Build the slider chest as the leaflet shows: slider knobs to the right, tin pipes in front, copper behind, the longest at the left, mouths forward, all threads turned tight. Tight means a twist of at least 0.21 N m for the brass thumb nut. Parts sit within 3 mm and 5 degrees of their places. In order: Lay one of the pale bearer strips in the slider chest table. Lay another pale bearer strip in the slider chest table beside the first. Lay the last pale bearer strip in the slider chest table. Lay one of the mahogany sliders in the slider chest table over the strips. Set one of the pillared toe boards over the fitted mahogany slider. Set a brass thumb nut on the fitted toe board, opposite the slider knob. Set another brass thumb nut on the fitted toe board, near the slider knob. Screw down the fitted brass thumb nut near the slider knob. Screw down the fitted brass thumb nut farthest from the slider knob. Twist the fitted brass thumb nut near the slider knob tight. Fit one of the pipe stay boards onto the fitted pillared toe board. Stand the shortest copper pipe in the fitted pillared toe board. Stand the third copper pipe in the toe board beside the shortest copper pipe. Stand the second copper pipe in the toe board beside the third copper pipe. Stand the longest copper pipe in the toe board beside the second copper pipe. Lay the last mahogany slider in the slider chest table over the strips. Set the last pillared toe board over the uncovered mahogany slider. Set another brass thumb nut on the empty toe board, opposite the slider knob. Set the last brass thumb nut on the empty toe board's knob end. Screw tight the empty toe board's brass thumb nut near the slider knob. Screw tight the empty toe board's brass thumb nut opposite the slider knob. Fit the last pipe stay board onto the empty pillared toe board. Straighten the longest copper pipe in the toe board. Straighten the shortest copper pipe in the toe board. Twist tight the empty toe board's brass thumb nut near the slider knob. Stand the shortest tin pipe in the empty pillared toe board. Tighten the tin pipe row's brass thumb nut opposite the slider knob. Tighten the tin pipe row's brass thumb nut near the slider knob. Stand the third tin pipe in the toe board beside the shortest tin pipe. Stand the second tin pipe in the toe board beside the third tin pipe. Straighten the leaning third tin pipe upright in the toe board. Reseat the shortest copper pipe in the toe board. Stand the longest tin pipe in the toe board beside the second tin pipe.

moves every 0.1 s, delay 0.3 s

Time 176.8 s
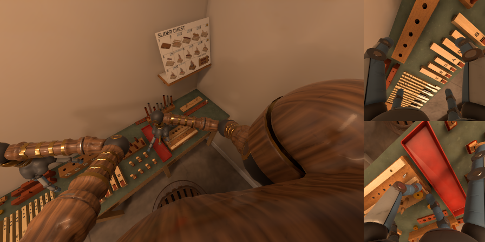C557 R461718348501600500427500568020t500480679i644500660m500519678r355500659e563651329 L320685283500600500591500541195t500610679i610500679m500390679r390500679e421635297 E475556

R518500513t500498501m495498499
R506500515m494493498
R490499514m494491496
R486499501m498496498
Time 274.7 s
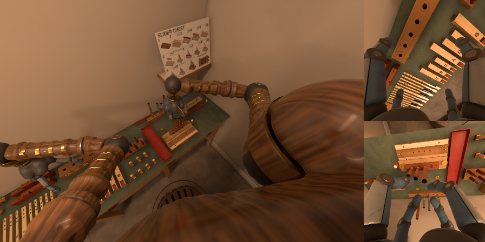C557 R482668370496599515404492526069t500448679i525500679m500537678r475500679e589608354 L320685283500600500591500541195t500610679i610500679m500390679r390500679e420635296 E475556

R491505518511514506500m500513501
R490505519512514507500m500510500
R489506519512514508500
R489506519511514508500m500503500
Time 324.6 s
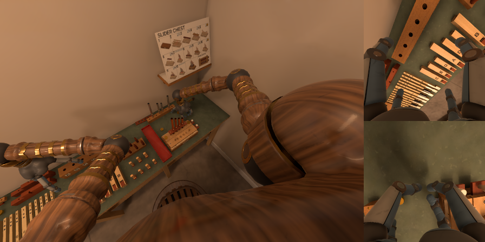C557 R507726411525596510473517405025t500478679i522500679m500522679r360500661e566597365 L320685283500600500591500541195t500610679i610500679m500390679r390500679e420635296 E475556

Rt500521485r518500509
Ri501500500r519500508
Rt500506493r519500507
Rt500502495r519500506
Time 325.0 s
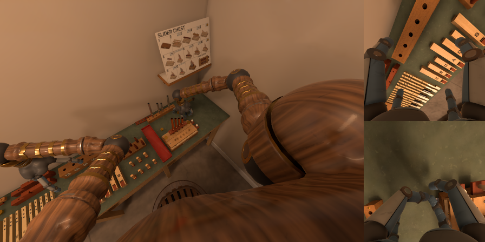C557 R507726411525596510473517405000t500509663i529500679m500527679r378500672e566597365 L320685283500600500591500541195t500610679i610500679m500390679r390500679e420635296 E475556

Rr520500505
Rt500501497r520500504
Rt500501496r520500503
Rt500501497r520500502
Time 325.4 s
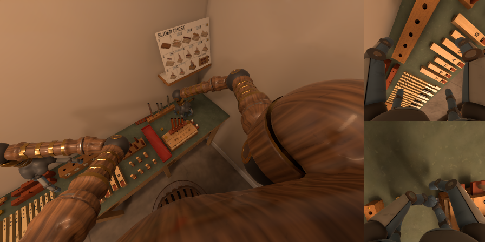C557 R507726411525596510473517405000t500519654i530500679m500527679r398500679e566597365 L320685283500600500591500541195t500610679i610500679m500390679r390500679e420635296 E475556

Rr520500501
R498498497r520500500
R484497490498498502500r519500499
R469496482497497504500t500500501r519500498e484503502
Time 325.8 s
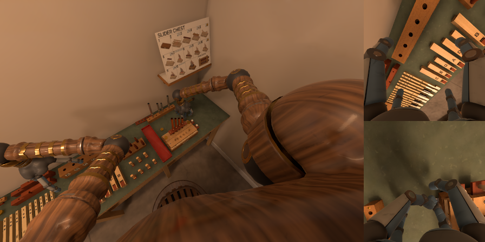C557 R507726411525596510473517405000t500520649i530500679m500527679r424500684e566597365 L320685283500600500591500541195t500610679i610500679m500390679r390500679e420635296 E475556

R462497478497497504500t500500502r517500498e481503502
R462497477497497504500t500499502r516500498e481506501
R463498476496497505500t500499502r515500498e483508500
R463498476495497506500t500499502r514500497e484508499
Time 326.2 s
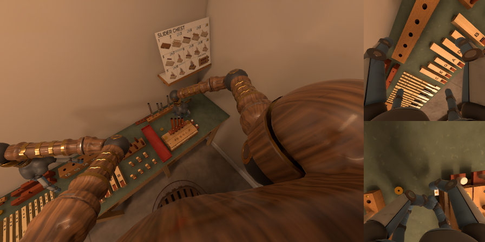C557 R500725407522597508475514404000t500521649i530500679m500527679r445500683e563598365 L320685283500600500591500541195t500610679i610500679m500390679r390500679e420635296 E475556

R464498477495497506500t500499503r511500498e483509499
R464498476496497506500r507500498e482508499
R463498476496497506500
R463498476496497506500
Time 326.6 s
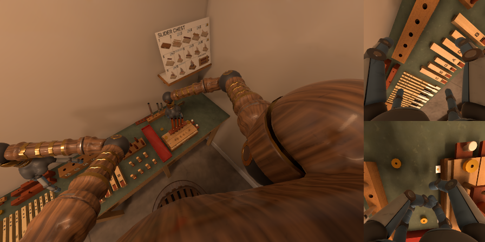C557 R481724396513599503479505402000t500519653i530500679m500527679r465500680e557600366 L320685283500600500591500541195t500610679i610500679m500390679r390500679e421635296 E475556

R465499477496497505500
R466500478497498505500
R472507480497498505500e482510496
R479512484498498504500e485512495
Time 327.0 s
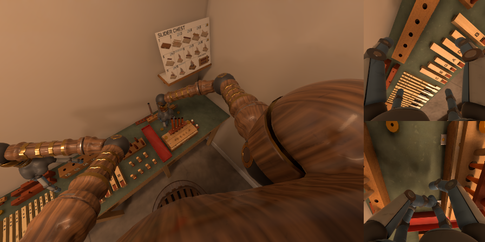C557 R464724386505600497483498401000t500519654i530500679m500527679r470500679e551603365 L320685283500600500591500541195t500610679i610500679m500390679r390500679e421635296 E475556

R489509490499499503500e491510496
hold
hold
hold
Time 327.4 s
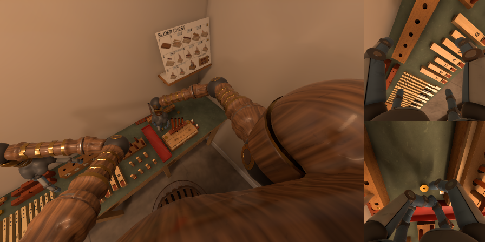C557 R453728378500600493486493401000t500519654i530500679m500527679r470500679e544607364 L320685283500600500591500541195t500610679i610500679m500390679r390500679e421635296 E475556

hold
hold
R500506500
R500513500
R501515499
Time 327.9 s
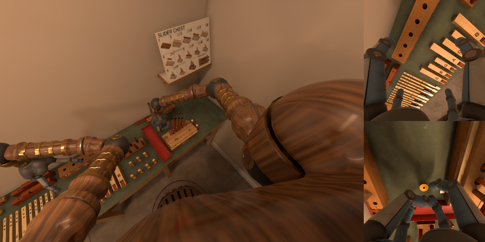C557 R452728378499600493487493401000t500519654i530500679m500527679r470500679e544608363 L320685283500600500591500541195t500610679i610500679m500390679r390500679e421635296 E475556

R501512499
R501506499
hold
hold
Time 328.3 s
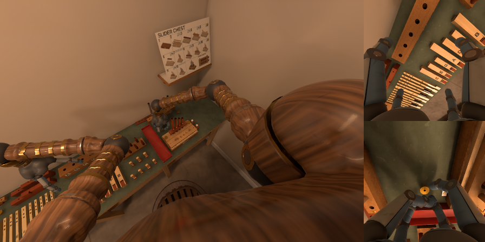C557 R452732378499600493487493401000t500519654i530500679m500527679r470500679e542611362 L320685283500600500591500541195t500610679i610500679m500390679r390500679e421635296 E475556

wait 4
R501499500
hold
hold
hold
Ri492500500r508500500
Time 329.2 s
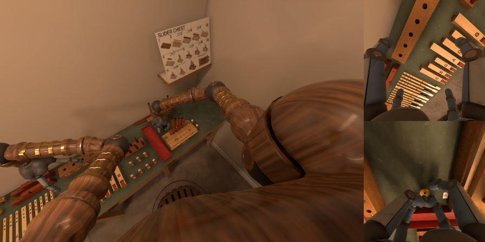C557 R452734379499600493487493401000t500519654i530500679m500527679r470500679e542612362 L320685283500600500591500541195t500610679i610500679m500390679r390500679e421635296 E475556

hold
Ri492500500r508500500
Ri492500500r508500500
Ri492500500r508500500
Ri492500500r508500500
Ri492500499r508500499
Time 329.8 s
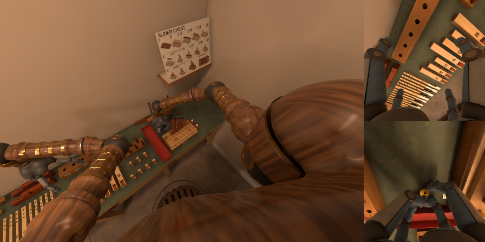C557 R452734379499600493487493401000t500519654i523500679m500527679r477500679e542612362 L320685283500600500591500541195t500610679i610500679m500390679r390500679e421635296 E475556

Ri490500497r510500498
Rt500500499i489501496r511500497
Rr511500496
hold
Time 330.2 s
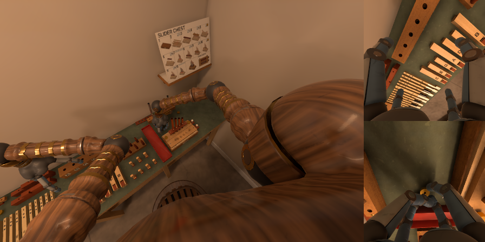C557 R452734379499600493487493401000t500519655i521500682m500527679r479500682e542612362 L320685283500600500591500541195t500610679i610500679m500390679r390500679e421635296 E475556

hold
R501496498
R501488497
R501476493500501499500
R501466486500503499500e505481508
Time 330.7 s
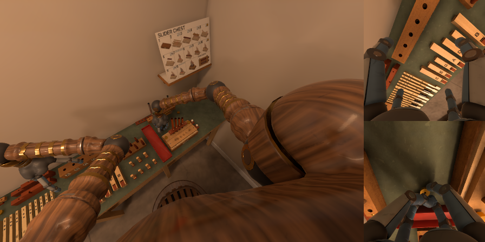C557 R452734379499600493487493401000t500519654i521500683m500527679r479500683e542612362 L320685283500600500591500541195t500610679i610500679m500390679r390500679e421635296 E475556

R501461479500504499500
R503460474500504498500
R504461471500504498500
R506462469500505498500e508481506
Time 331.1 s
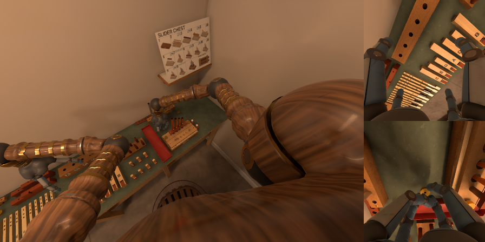C557 R453725375499600494484494401000t500519654i521501683m500527679r479500683e545607364 L320685283500600500591500541195t500610679i610500679m500390679r390500679e421635296 E475556

R511464468500505499500e511483505
R515469467500505499500e514487503
R518479464500505499500e515493501
R521490462500505500500e516499499
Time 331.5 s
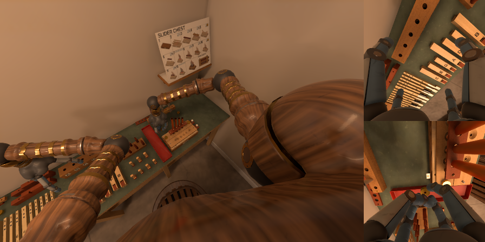C557 R454708364501600495478495403000t500519654i521501683m500527679r479500683e551598367 L320685283500600500591500541195t500610679i610500679m500390679r390500679e421635296 E475556

R523504463500506501500e517507496
R524515467500506501500e518515493
R526524475499505501500
R526529484498504501500
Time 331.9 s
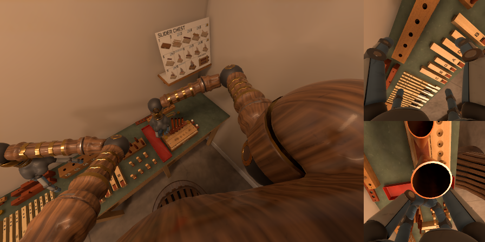C557 R461698349500600496470497405000t500519654i521501683m500527679r479500683e558594368 L320685283500600500591500541195t500610679i610500679m500390679r390500679e421635296 E475556

R518526493497503501500
R508520500
R503511502499501500500
hold
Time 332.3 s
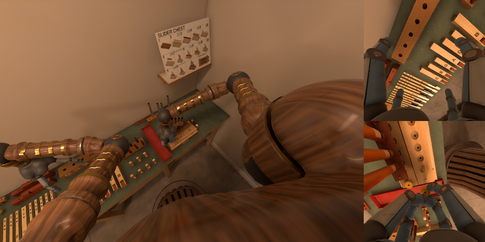C557 R472708338498600496463495407000t500519654i521501683m500527679r479500683e568601364 L320685283500600500591500541195t500610679i610500679m500390679r390500679e420635297 E475556

hold
hold
hold
hold
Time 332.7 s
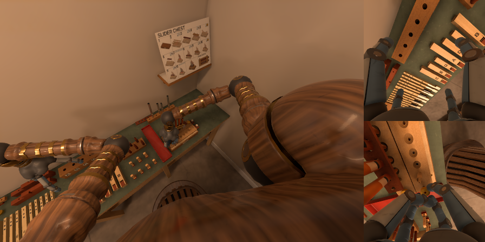C557 R474714338498600494461493408000t500519654i521501683m500527679r479500683e571604362 L320685283500600500591500541195t500610679i610500679m500390679r390500679e420635296 E475556

R500500500
R500502502
R500504501
R500504499
R501505499
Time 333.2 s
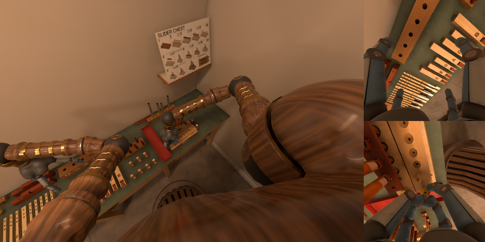C557 R474714339498600494461493408000t500519654i521501683m500527679r479500683e570604362 L320685283500600500591500541195t500610679i610500679m500390679r390500679e420635296 E475556

R501505499
hold
hold
hold
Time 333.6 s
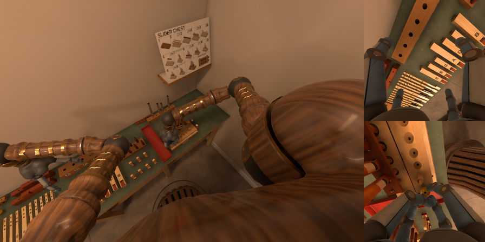C557 R474716339498600494461493408000t500519654i521501683m500527679r479500683e570605362 L320685283500600500591500541195t500610679i610500679m500390679r390500679e420635296 E475556

Ri506500500r494500500
Ri508500501r492500501
hold
Ri505499500r495500500
Rt500501499i504499499r495500499
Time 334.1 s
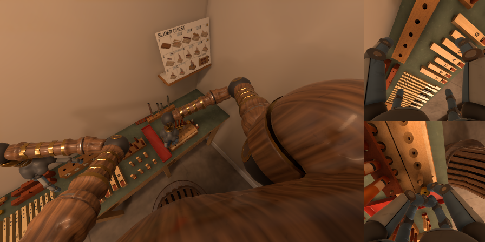C557 R474717339498600494461493408000t500519654i521501683m500527679r479500683e570606361 L320685283500600500591500541195t500610679i610500679m500390679r390500679e420635296 E475556

Ri505499499r495500499
Ri504500499r496500499
Rt500500501i501500498r499500498
Ri499500498
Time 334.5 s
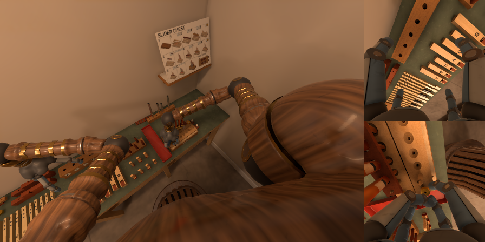C557 R474717339498600494461493408000t500519653i529500683m500527679r471500683e570606361 L320685283500600500591500541195t500610679i610500679m500390679r390500679e420635296 E475556

Rt500499501i498500497r502500497
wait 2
R500489499
R500477499500501501500
R501469498502503501500
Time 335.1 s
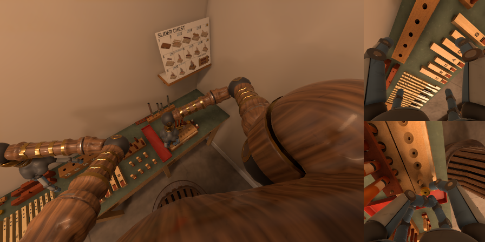C557 R474717339498600494461493408000t500519654i530500679m500527679r470500679e570606361 L320685283500600500591500541195t500610679i610500679m500390679r390500679e420635296 E475556

R502465497503506502500
R502459502503510502500e512482503
R501454508502512503500e514479503
R501452513501512503500
